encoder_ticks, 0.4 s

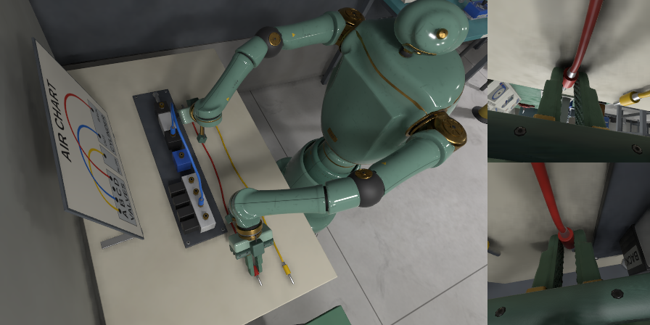R joints 104 3 -128 44 -129 108 -88, 657 -240 17, 7 -65 -76, 100 10 1, 14. L joints 103 13 -125 44 -133 106 -90, 659 334 16, 1 66 -75, -100 1 -1, 14. Torso joints 253. Base. Camera 899 412 875, -35 -40 -85, -90 41 18
3229,2081,589,2552,581,3274,1050,14,3216,2199,627,2553,529,3258,1022,14,253,0,0,2048

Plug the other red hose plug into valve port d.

3226,2078,589,2545,582,3273,1046,0,3215,2199,628,2552,529,3255,1023,0,253,0,0,2048
